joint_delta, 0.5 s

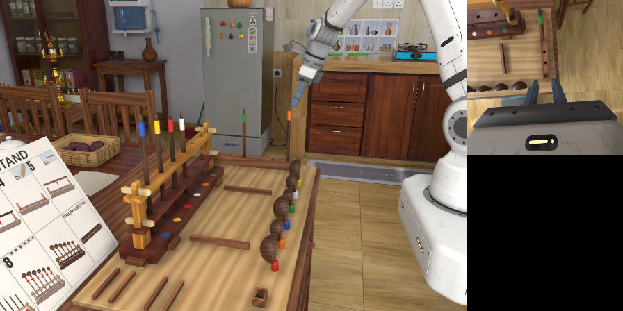R joints 57 28 101 24 41 -69, 426 -455 246, 34 -3 -94, -9 -100 0, 26. Torso joints 553. Base. Camera 393 785 542, 17 -92 -36, -98 -18 -1

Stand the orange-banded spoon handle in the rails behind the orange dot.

R491531498512471492500 B500500500
